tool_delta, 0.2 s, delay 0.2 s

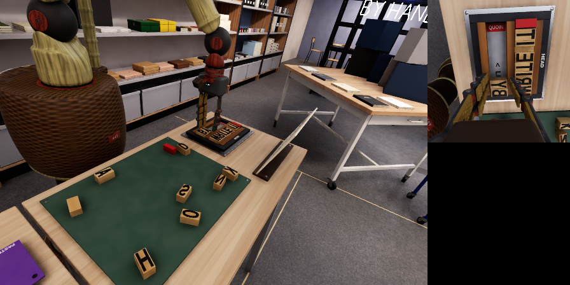R 23 364 709, 0 100 0, 82 0 -57, 47. Base. Camera 411, 6 53 84, 99 -12 0

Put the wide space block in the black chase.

R406498475500500507504 B500500500
